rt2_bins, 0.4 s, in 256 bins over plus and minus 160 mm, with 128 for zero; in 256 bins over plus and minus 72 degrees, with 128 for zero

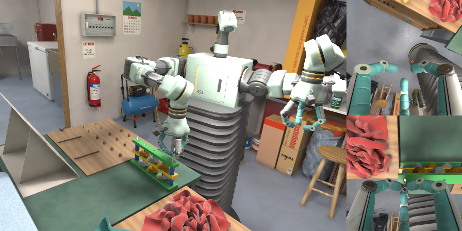R 503 76 963, 0 0 -100, -69 -72 0, 11, tips 0 -13 132, 12 7 132, -12 6 133. L 323 421 1118, 0 0 -100, 64 -77 0, 31, tips 0 23 132, 20 -12 133, -20 -12 133. Base. Camera 1163 463 1410, -80 -49 -36, -54 84 8

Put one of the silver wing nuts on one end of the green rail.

0 128 129 122 127 131 128 255 128 128 128 128 128 128 128 128 128 128 128 128 128 128 128 200 128 128 128 128 128 128 128 128 128 128 128 128
